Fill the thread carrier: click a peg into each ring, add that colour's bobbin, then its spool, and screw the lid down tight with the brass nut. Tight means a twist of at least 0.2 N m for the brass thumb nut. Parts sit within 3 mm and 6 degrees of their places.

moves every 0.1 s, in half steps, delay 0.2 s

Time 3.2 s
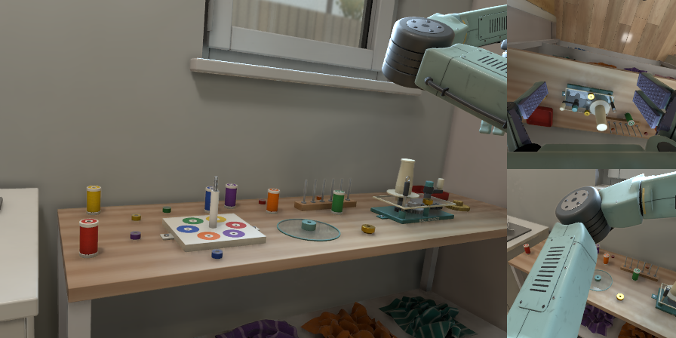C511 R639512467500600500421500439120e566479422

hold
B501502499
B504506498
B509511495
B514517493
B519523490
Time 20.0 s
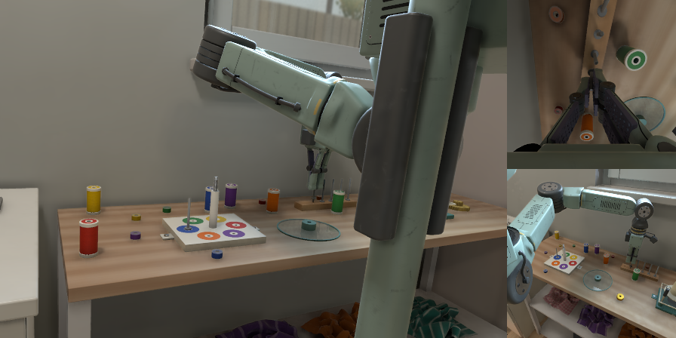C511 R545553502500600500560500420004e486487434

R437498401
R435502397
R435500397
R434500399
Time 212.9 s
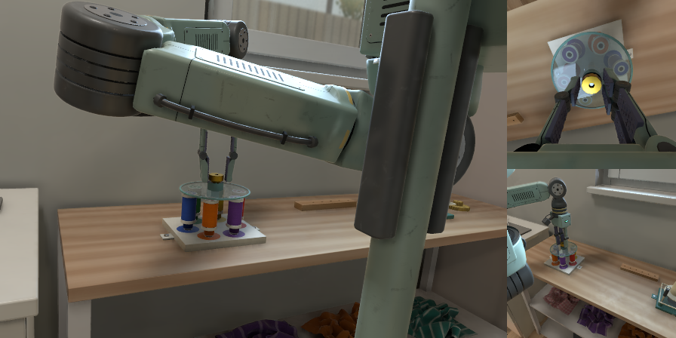C511 R486540441500600500403500477034e462497356

R501500498500382500500
R500500500500382500500
R500500500500384500500
R500500500500384500500e508478497
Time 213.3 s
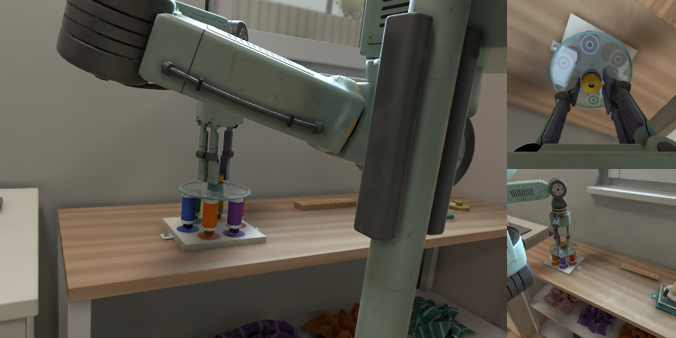C511 R486540441500600500447500415034e465488354

R500500500500382500500
R500500500500382500500e500500500
R498500499500390500500e500500500
R500500500500428500500
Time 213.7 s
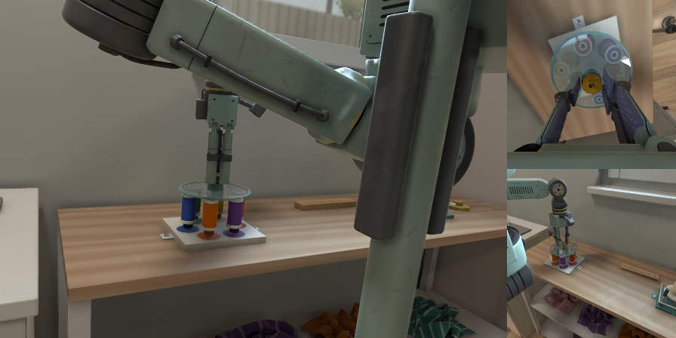C511 R486540441500600500526500404034e467482353

R500500500500472500500
hold
R500500500500500500485
hold
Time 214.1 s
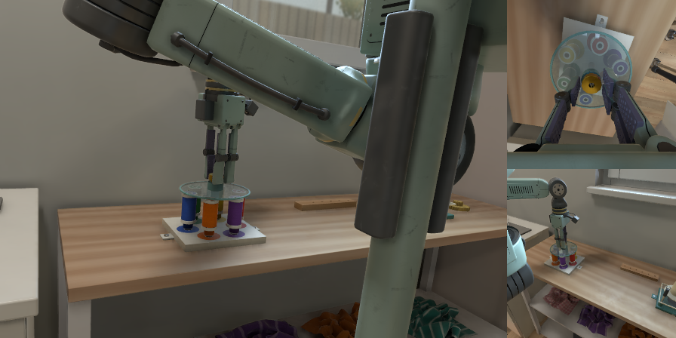C511 R486540441500600500564500423034e467481353

hold
hold
hold
hold
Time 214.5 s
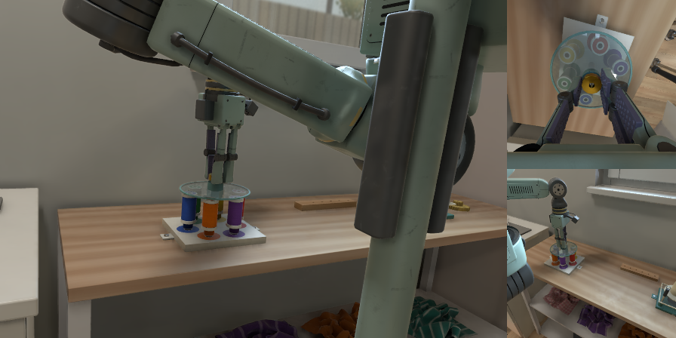C511 R486540441500600500564500423028e467481353

R500500500500506500500
R500500500500538500500
R500500500500576500500
R501500498500598500500
